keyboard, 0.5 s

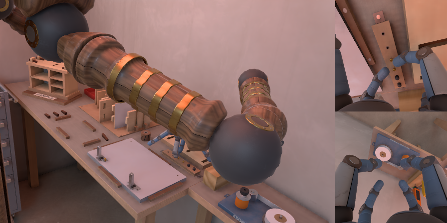R 344 530 843, 30 95 9, -33 1 94, 65, tips 0 -43 179, 43 0 179, 0 43 179, -43 0 179. L 131 780 1258, 0 100 0, 32 0 95, 19, tips 0 19 162, 146 0 158, 0 -19 162, -146 0 157. Base. Camera 822, 4 41 91, 99 -10 0

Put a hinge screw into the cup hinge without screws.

L> d1 f4
